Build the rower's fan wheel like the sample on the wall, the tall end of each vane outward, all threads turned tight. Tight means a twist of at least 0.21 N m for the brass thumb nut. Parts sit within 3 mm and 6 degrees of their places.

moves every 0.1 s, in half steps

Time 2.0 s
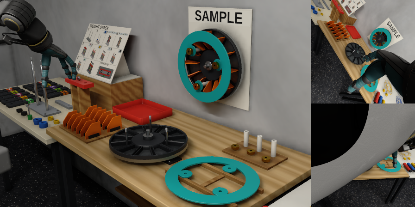C518 R430564506500600500556500583081t513490603i518589604m503590605e346516511

R502500501
B504499497
B515497488
B530493476
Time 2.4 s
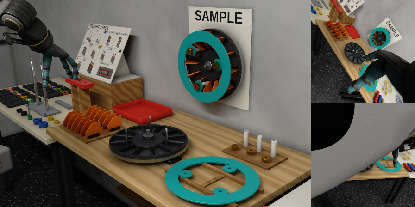C518 R432564505500600500558499582081t513490603i518589604m503590605e347516513

B544489465
B554486457
B561484451
B563483449
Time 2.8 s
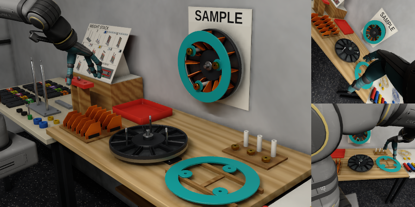C518 R450564509500600500567500574081t513490603i518589604m503590605e364516524

B562483450
B555486456
B545489464
R498498500 B531493475
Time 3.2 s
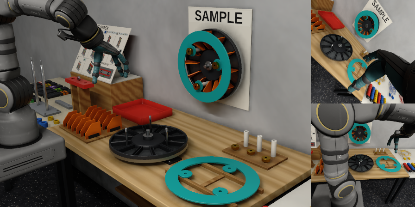C518 R467564510500600500575500566081t513490603i518589604m503590605e384516535

B515496487
hold
hold
hold
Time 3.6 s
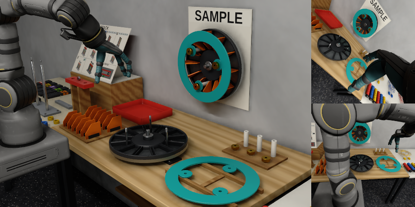C518 R468564509500600500576500565081t513490603i518589604m503590605e388516537

hold
hold
hold
E501500
E514506
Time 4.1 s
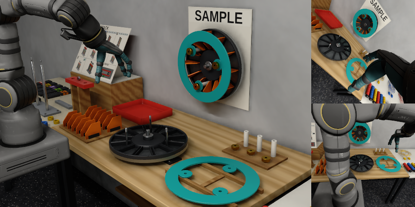C518 R468564509500600500576500565081t513490603i518589604m503590605e388516537

E541517
E575532
E603544
E613548
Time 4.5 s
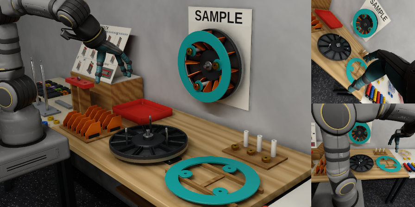C518 R468564509500600500576500565081t513490603i518589604m503590605e388516537

E602543
E571530
hold
hold
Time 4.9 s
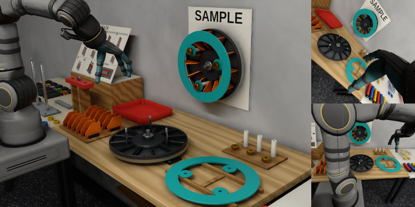C518 R468564509500600500576500565081t513490603i518589604m503590605e388516537

hold
hold
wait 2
R504500519500496500500t500501501i500499501m500498500
R504500544498492499500t500507501i500493501m500493500
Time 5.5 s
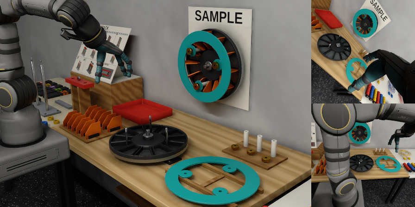C518 R468564509500600500576500565081t513490603i518589604m503589605e388516537

R506500582498484499500t500511501i500488501m500488500
R508500615497478498500t500515501i500490500m500488500
R509500638497474498500t500512500i500494499m500488500
R511500646497472498500t500512500i500493499m500488500
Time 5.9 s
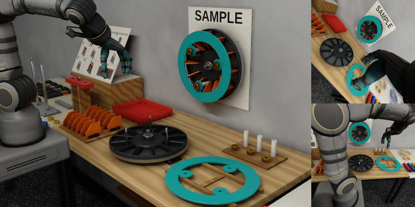C518 R469564525501600498569500573058t513505605i518575606m503575605e383516539

R509500648498472496500t500512500i500490500m500488500
R511500649498472496500t500513500i500489500m500488500
R510500651498472496500t500511500i500489500m500488500
R510500651499470497500t500510500i500488500m500489500
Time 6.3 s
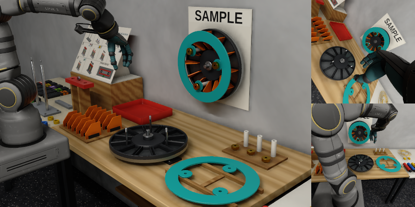C518 R470564549504600497556501583031t513518605i518564606m503561605e380516541

R508500649499470497500t500503500i500494500m500495500
R509500648501470496500t500504500i500494500m500497500
R509500648499472494500t501508498i500494498m500497499
R511500649499472494500t500501500i500497500m500499500
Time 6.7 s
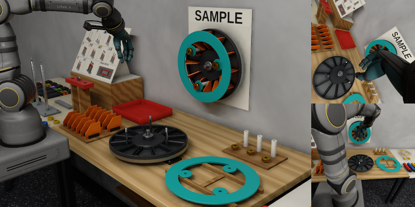C518 R472564574506600497541500591017t513525604i518554605m503554605e383516541

R511500649499472494500t500507498i500494499m500497499
R511500649501472496500t500498500i500501500m500501500
R509500648501472496500i500501500
R508500647501472496500t500497501
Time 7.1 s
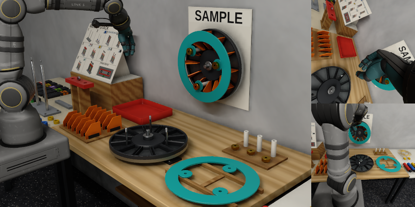C518 R473564598509600497527501596014t513527604i518552605m503554605e393516543

R490500641501470496500
R471500633501470496500
R440500621501470496500
R417498613501472496500
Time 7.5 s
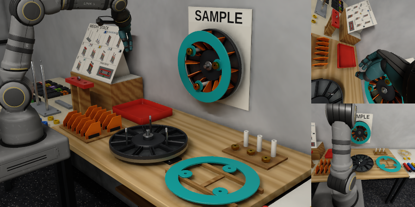C518 R470564621512599498510501600016t513525604i518553605m503554605e403518547

R403498608501472496500
R397498606501472496500
R398500605501472496500
R398504605501472496500
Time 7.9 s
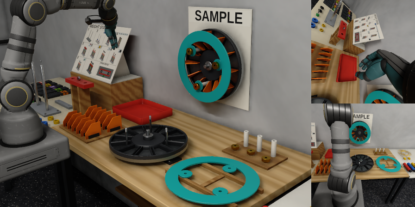C518 R454564638514599500494501600016t513525604i518553605m503554605e403519551

R398516602503472495500
R402532600502470497500
R408554594502470497500e525520542
R416576585502470497500e530524545
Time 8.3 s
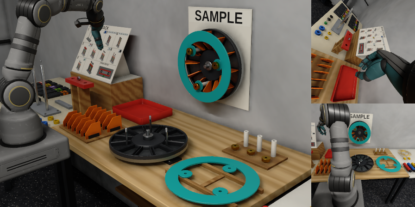C518 R437568655517599503478500598016t513525604i518553605m503554605e405521558

R427598574502472497500e531526543
R439614560503472495500
R452626547503472495500
R462634537503472495500
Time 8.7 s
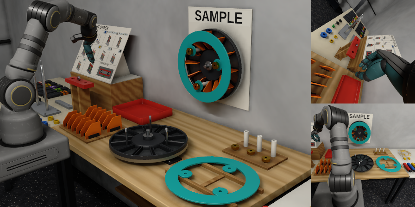C518 R426586666518598507462500593016t513525604i518553605m503554605e410526565

R472640527502472497500
R478644521502470497500
R485644514502472497500
R490638510502472497500
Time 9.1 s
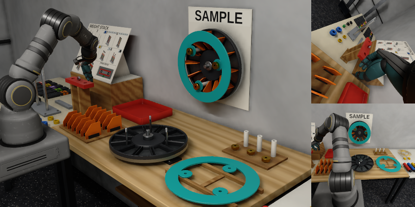C518 R422609671519598511448500585016t513525604i518553605m503554605e418534573

R494622505502476497500
R497604501504480498500
R498574499503486499500
R499550497
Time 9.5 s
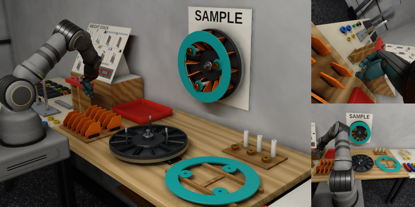C518 R421628672519597515438500578016t513525604i518553605m503554605e425544577

R501526498500496500500
hold
hold
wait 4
R501496498
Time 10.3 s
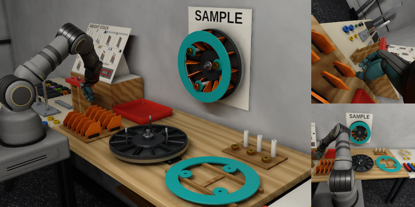C518 R421631672518597515436500577016t513525604i518553605m503554605e426546578

hold
hold
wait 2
R504508501
R504518501
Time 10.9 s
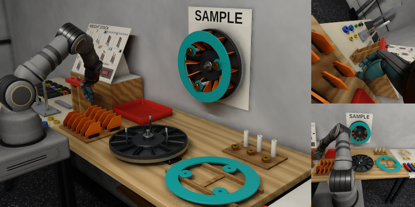C518 R421631672518597515436500577016t513525604i518553605m503554605e426546578

R507532500501502498500
R506540502
R504544501
R504542501
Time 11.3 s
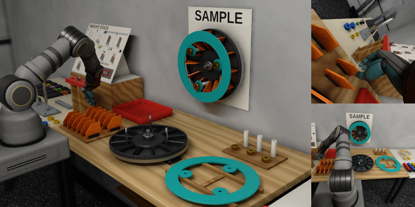C518 R422637672519597515437500578016t513525604i518553605m503554605e428550580

R503534499
R501524498
hold
hold
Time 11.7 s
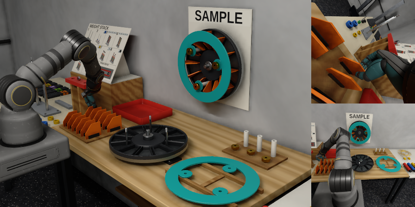C518 R422642672519597515437500578016t513525604i518553605m503554605e429553581

hold
hold
Rt500505500i500496500m500495500
hold
Rt500505500i500495500m500495500
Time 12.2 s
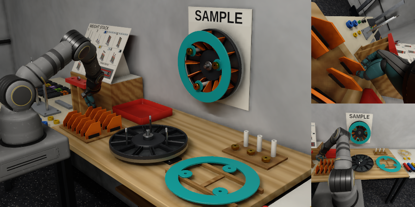C518 R422642672519597515437500578008t513529605i518550605m503550605e429553581

Rt500505500i500495500m500495500
Rt500504500i500495500m500495500
Rt500505500i500495500m500495500
Rt499500500i500495500
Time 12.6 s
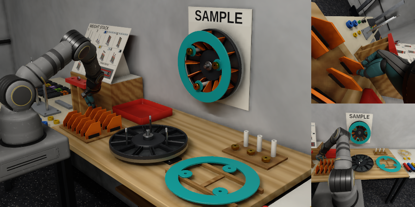C518 R422642672519597515437500578001t513532605i518546606m503546606e429553581

Rt500505498i500498499m500499499
Rt500507497i500497498
Rt501509497i500496498m500498499
R503490499t501509498i500497498m500497499
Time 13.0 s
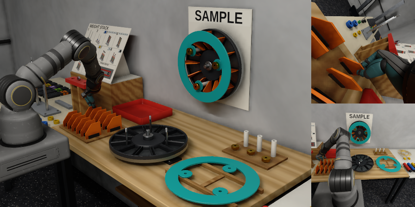C518 R422642672519597515437500578000t513532605i518544606m503545605e429553581

R501472498
R501440498500502500500
R501402498500504500500
R508376489499512502500
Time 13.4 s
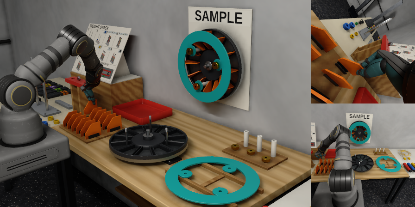C518 R422632672520597515438500578000t513531605i518543606m503545605e427548579

R520366475499524502500
R540378450499536502500
R558402423499542502500
R575430403499542502500
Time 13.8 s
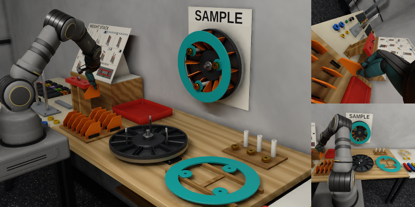C518 R429613664521597511454500589000t513531605i518543606m503545605e420534569

R584456390499542502500
R589476386499542502500
R590490385499542502500
R591496383498542503500
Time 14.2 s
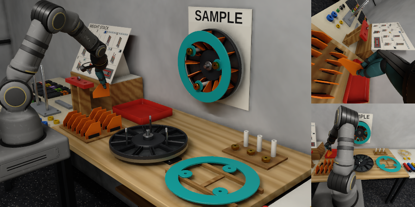C518 R443608645522597506476500597000t513531605i518543606m503545605e416525555

R592500381498542503500
R592500381498544503500
R591500383499544502500
R591500383499542502500
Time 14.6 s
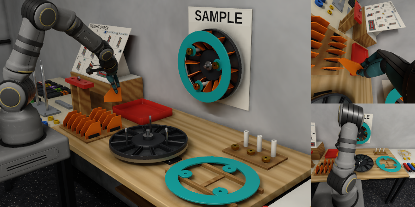C518 R458608626521598500501500600000t513531605i518543606m503545605e412521546

R591500383499542502500
R591500383499542502500
R591498383499542502500
R591498383501542503500
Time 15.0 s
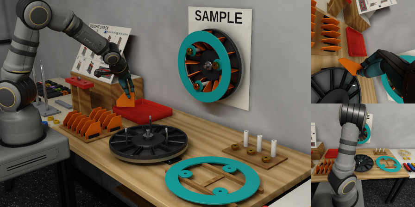C518 R472608607520598495524500597000t513531605i518543606m503545605e409520541

R591498383502542501500
R592500381502544501500
R591500383500544500500
R591500383499544502500
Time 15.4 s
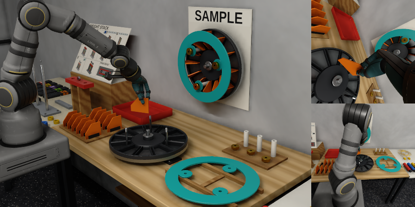C518 R487608587517598491547500588000t513531605i518543606m503545605e410520537

R591500383499542502500
R591504383501542503500
R590514385502542501500t502510497i499497498m500499500
R578538398502540501500
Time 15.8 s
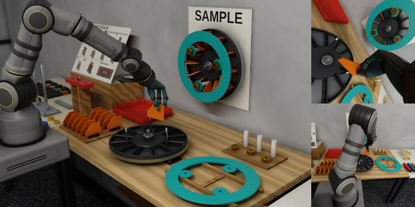C518 R502609568513598488567500575000t513532605i518543606m503545606e415523534

R560574425500536500500
R538596453500528500500
R518602478
R506586492
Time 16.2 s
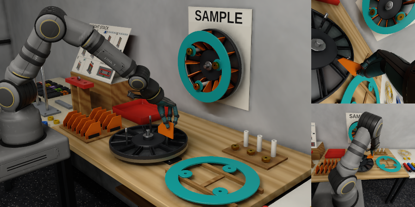C518 R508624560511599487577500564000t513532605i517543606m503545606e424528532

R500564500
R499538502
hold
hold
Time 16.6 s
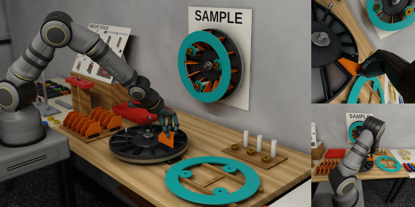C518 R508631560511599487577500564000t513532605i517543606m503545606e428532530

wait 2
R502500501
R502500501500502500500
R500500500497510501500
R498500499497516501500
R500502500497516501500
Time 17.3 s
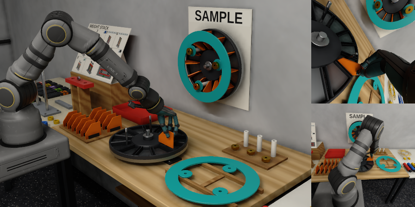C518 R508631560510598486580500561000t513532605i517543606m503545606e428531532

R500504500
R500510500
R500512500
R501516498
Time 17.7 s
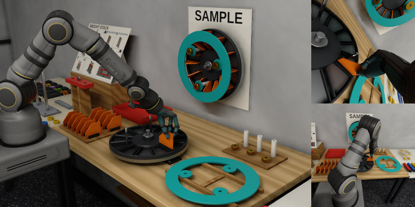C518 R508632560510598485582501557000t513532605i517543606m503545606e428531534

R502516497
R501516498497500498500
R499516502492500494500
R495514507490500493500i500498499m500498499
